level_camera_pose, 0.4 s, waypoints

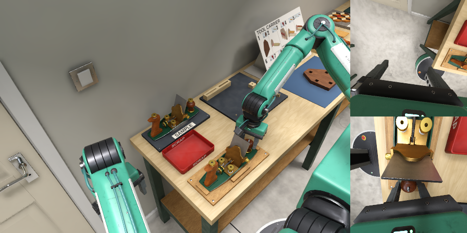R 231 828 689, 0 100 0, -82 0 58, 43. L -189 634 337, 0 100 0, 72 0 70, 110. Base. Camera 894, -6 69 73, 100 9 0
R558707422500600500418500558043 L453658334500600500572500570110 B500500500

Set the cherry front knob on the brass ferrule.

R558707422499600500418499558058
